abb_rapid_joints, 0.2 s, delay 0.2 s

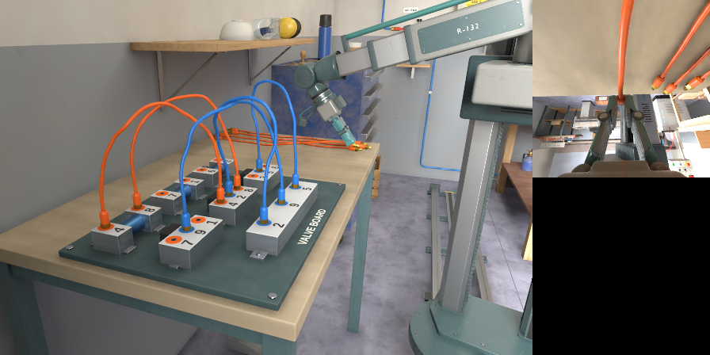R joints 81 73 76 75 -5 -108 -8, 99 -449 53, -17 56 -81, -96 -29 0, 12. Torso joints 698. Base. Camera 1192 42 355, -76 -55 -34, -59 81 0
MoveAbsJ [81.3,72.7,75.9,75.5,-5.3,-108.5,-8.4], vmax, fine, tool0;
g_MoveTo 12.0;
Set_torso [698.3];
Set_base [0.0,0.0,0.0];

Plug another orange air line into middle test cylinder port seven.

MoveAbsJ [72.0,75.1,45.9,45.4,-2.9,-94.1,-9.1], vmax, fine, tool0;
g_MoveTo 0.0;
